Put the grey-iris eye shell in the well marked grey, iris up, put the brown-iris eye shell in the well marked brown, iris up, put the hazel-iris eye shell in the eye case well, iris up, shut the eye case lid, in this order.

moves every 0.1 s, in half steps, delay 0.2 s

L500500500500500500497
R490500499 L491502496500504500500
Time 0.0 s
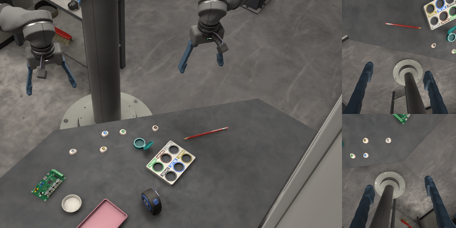C553 R425766473500600500404500470124e347705505 L545760500500600500404500471124e593713565

R475500496 L477506488500510500489
R446500495 L453514475500520500500
R416500491 L427522459499532498491
R389500489 L409532447499540498500
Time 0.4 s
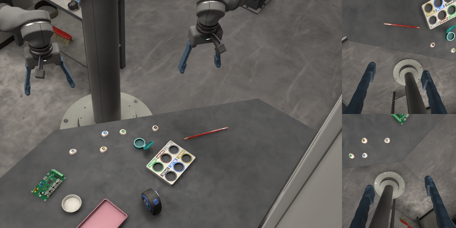C553 R422766473500600500404500471124e346705505 L543761499500600500404500473113e593714564

R372500487 L397540442499546498491
R366500486 L391546441499548498500e430548404
R369500486 L391550441499548498492e423554408
R386500488 L390550439497548499500e415556415
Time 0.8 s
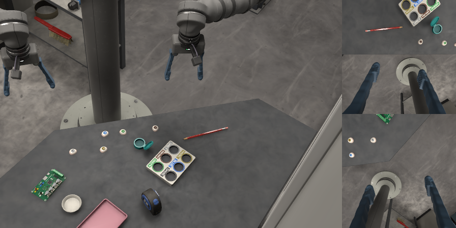C553 R405766471500600500404500471124e335706512 L528766491501600500400501495095e586717551

R412500492 L391552441497548499491e412556422
R444500496 L391552441497550499500e406556427
R471500498 L391552441497550499491e400558433
L391552441497550499500e396558441
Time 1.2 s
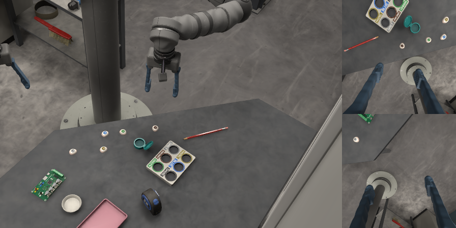C553 R387766469500600500404500470124e324707522 L510774481501600500403501523078e573726537

R497500499 L390552439497548499492e391556445
L393552440497548499500e387554453
L392552438497548499491e382552460
L393550440497550499500e379550467
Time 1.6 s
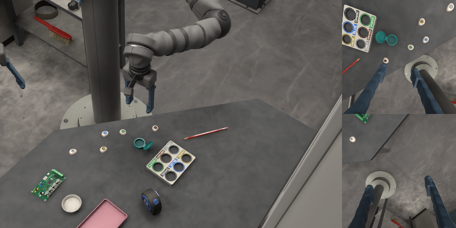C553 R385766469500600500404500470124e322707524 L493783471502600499413502549061e556735526

L391552441496550498492
L391552441495548499500
L391552441495548499491
L392550438496548500500
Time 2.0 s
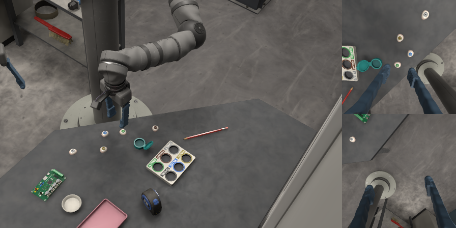C553 R385766469500600500404500471124e322707524 L475791461502600498430503571044e535743519

L391548437497550499500
L392542438497548499500
L396534441495546499500
L411524448495540499500
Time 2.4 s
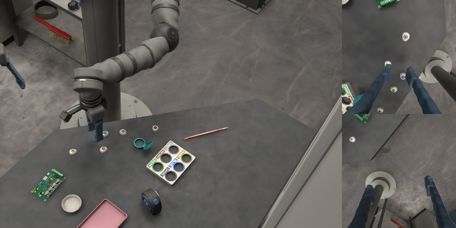C553 R385766469500600500404500471124e322707524 L457800451502600498452503587035e513745516

L429516458493532500500
L454508469496520500500
L475504482496510500500
hold
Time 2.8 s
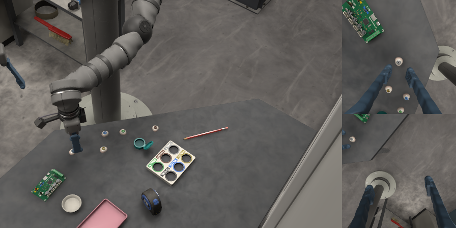C553 R385766469500600500404500471124e322707524 L443804444502600497472504596035e490738515

hold
L501500497498500501500
hold
L499502498
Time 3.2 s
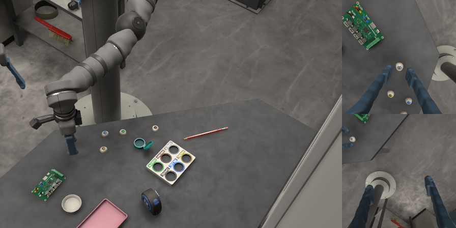C553 R385766469500600500404500470124e322707524 L441804442502600495475505597035e485735515

L499512498
L499524498
L499532498498500501500
L500534500
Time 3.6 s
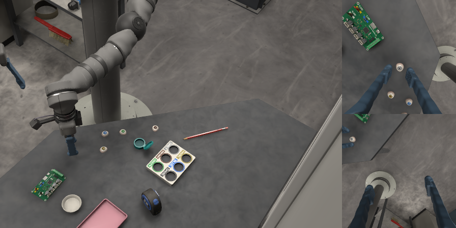C553 R385766469500600500404500471124e322707524 L441805442501600495475505597035e485735515

L500530500
L502524499
L499514498
hold
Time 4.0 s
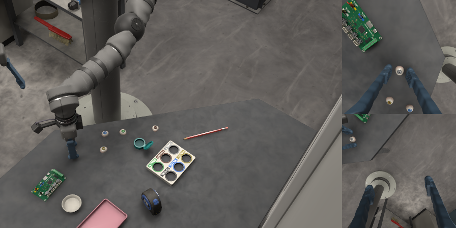C553 R385766469500600500404500471124e322707524 L441810442501600495475505597035e484736516

hold
L500506500500500500497
L500506500500500500497
hold
hold
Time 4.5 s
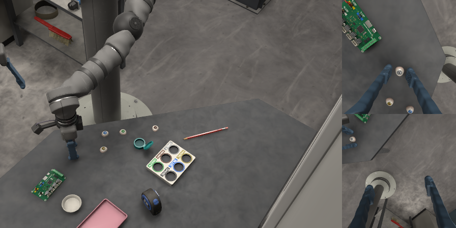C553 R385766469500600500404500471124e322707524 L441811442501600495475505597035e483736516

L499506498
hold
hold
L500506500498500501496
L496502509500500500500
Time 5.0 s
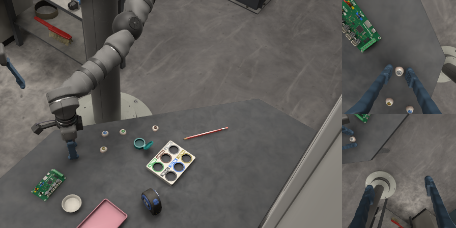C553 R385766469500600500404500471124e322707524 L441811442501600495475505597032e482736516

L494500522503500501500
L488498539505500501500
L486498552508500502500
L486500559
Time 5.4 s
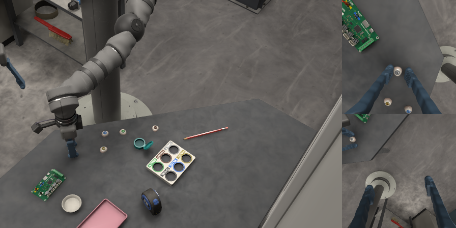C553 R385766469500600500404500471124e322707524 L440811444501600496475504597028e484737516

L486500559505500501500
L484500560
L486502559
L486502555
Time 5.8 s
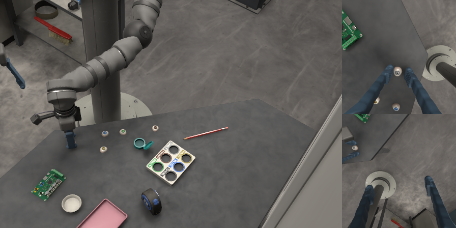C553 R385766469500600500404500471124e322707524 L438811453500600499475501597028e491745518

L489502548
L493502532
L497502518
hold
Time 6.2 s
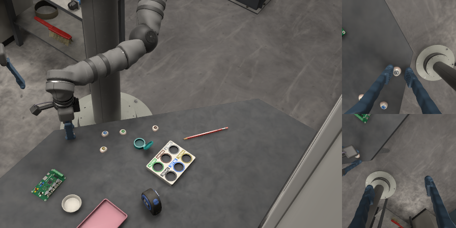C553 R385766469500600500404500471124e322707524 L435811462500600499475501597028e495751520

hold
hold
L501496497
L502492496
L503492494
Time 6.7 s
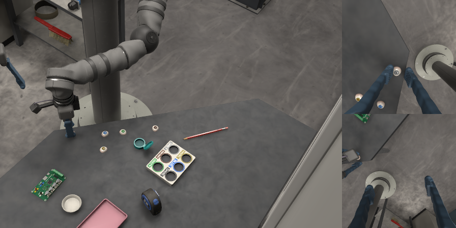C553 R385766469500600500404500471124e322707524 L435811463500600499475500597028e496752520

L504498491
L503506494
L501510497
L498508508495500499500
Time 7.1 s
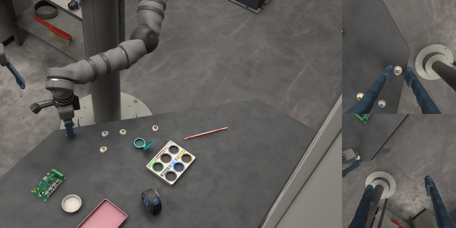C553 R385766469500600500404500471124e322707524 L436810463500600500475500597028e496751520

L496506516486500496500
L495506519473500493500
L495506519462500490500
L496508514454500490500
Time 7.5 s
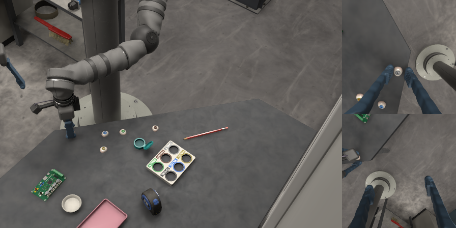C553 R385766469500600500404500470124e322707524 L435811463500600497475503597028e497753521

L497508511452500489500e531530517
L499508503451500487500
L501510497453500488500
L500506493464500491500
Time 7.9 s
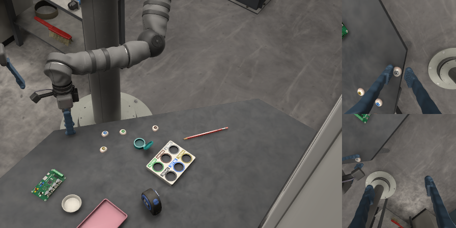C553 R385766469500600500404500471124e322707524 L435812466506596474476527593028e503759524

L501504495475500494500
hold
hold
hold
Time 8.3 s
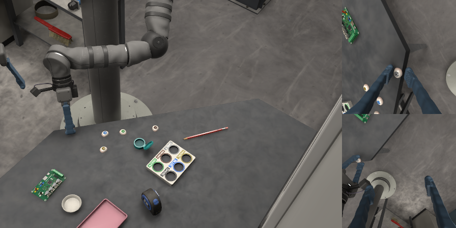C553 R385766469500600500404500471124e322707524 L435813465512588453478548585028e505762526

L500502500500500500491
hold
hold
L500500500
hold
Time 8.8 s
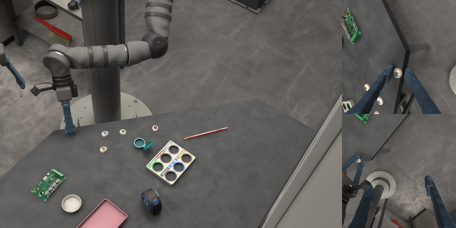C553 R385766469500600500404500471124e322707524 L435813465512586451478550584028e505762526

hold
L500500500503500501500
L502494499508500502500
L501488497514500504500
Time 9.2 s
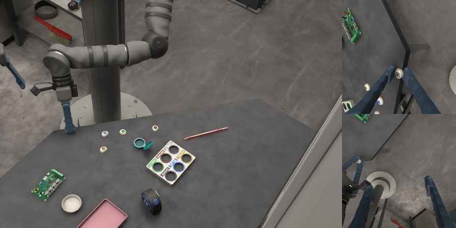C553 R385766469500600500404500471124e322707524 L435813465512586451478550584019e505762526

L501484497514500504500
L501484497511500503500
L501488497
L501492497
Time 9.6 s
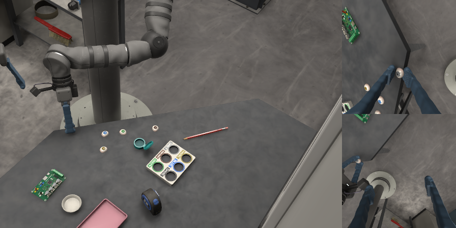C553 R385766469500600500404500471124e322707524 L435812465511590457477544587019e505761525

hold
hold
L500500500500500500489
hold
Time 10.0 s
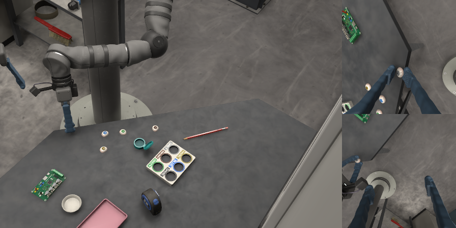C553 R385766469500600500404500471124e322707524 L435810465510590459477543587019e505760525

hold
hold
L500502500
L501498497
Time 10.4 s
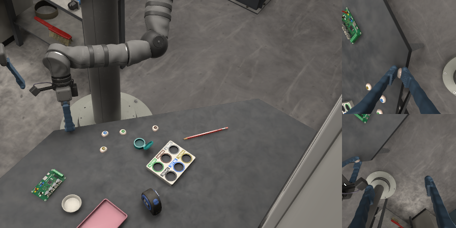C553 R385766469500600500404500471124e322707524 L435810464510590458477543587009e505760525

L502492492500500500497
L504486484497500499506
L506480478495500499500
L506478475492500498500
L506478475492500498500
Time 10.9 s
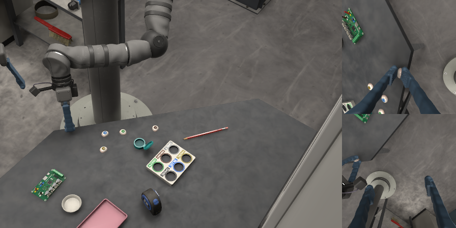C553 R385766469500600500404500471124e322707524 L435809463510590458477543587008e505760524

L505484481
hold
hold
hold
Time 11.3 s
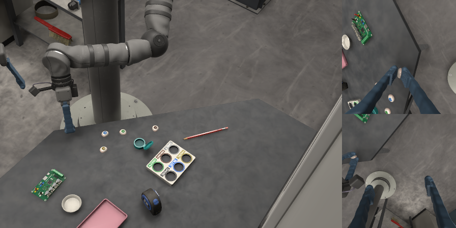C553 R385766469500600500404500471124e322707524 L436805459511588455478547585009e505758523

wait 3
L500484500
L502466499
L511436498
L525418495499500498500
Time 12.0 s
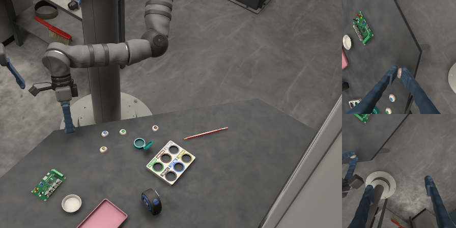C553 R385766469500600500404500471124e322707524 L436804459511588454478547585009e505758523

L543426491
L558446489499498498500
L567468488
L571478486
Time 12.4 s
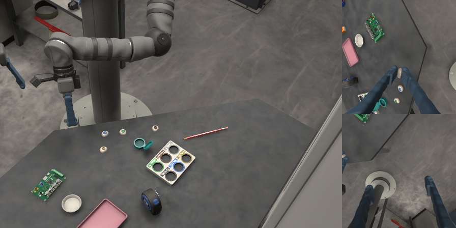C553 R385766469500600500404500471124e322707524 L441792458511588454478548585009e507754521

L575486486
L577492485
L579498484
L577500485
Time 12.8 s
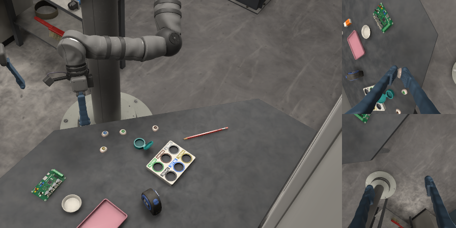C553 R385766469500600500404500471124e322707524 L451789456512588454477548585009e516753521

L577502485
L577500485499498498500
L580500486
L578500487
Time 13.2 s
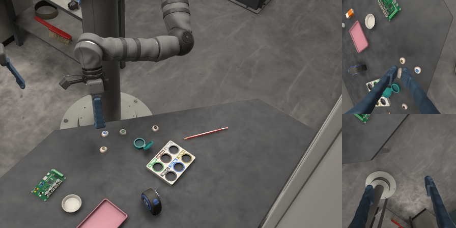C553 R385766469500600500404500471124e322708524 L465789454512588454477548585009e527753522

L577500485
L577500485
L577500485498500501500
L580500486
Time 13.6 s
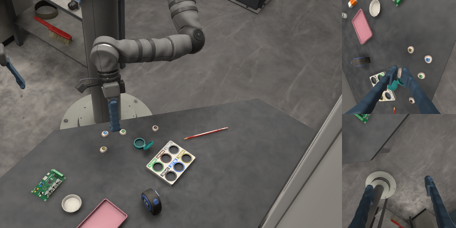C553 R385766469500600500404500471124e322707524 L478789451513588453477548584009e536753525

L579500484
L579500484
L577500485
L578500487499498498500
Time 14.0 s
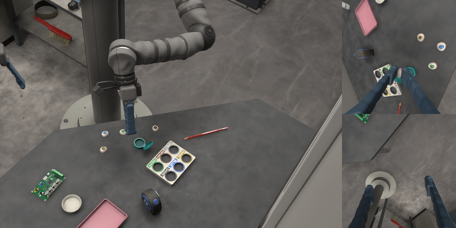C553 R385766469500600500404500471124e322707524 L491789449512587453477549584009e545753529

L578500487
L578500487
L577500485
L579502484
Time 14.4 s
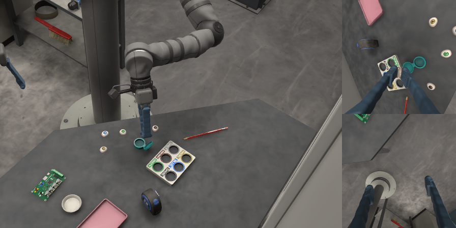C553 R385766469500600500404500471124e322707524 L503789446513587453477549584009e553751532

L592516483
L600534481498500501500
L588560483
L562578487497498499500
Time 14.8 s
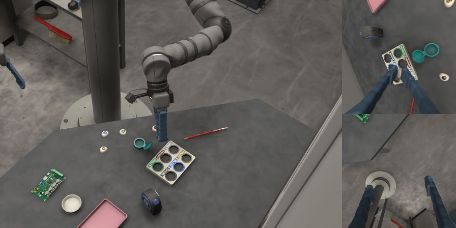C553 R385766469500600500404500471124e322707524 L517790444513587453477549584009e560750536

L532578495
L511564498
L503538501
hold
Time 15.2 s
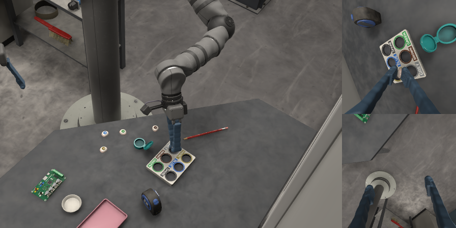C553 R385766469500600500404500471124e322707524 L527801442514587452476550583009e564753542

L500506500
hold
hold
hold
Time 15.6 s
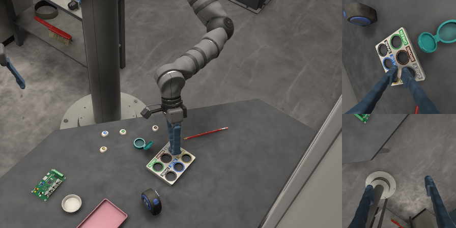C553 R385766469500600500404500471124e322707524 L527805442514587452476550583009e563755543

L500504500
L498508501
L499510503
L499508503
L500504500
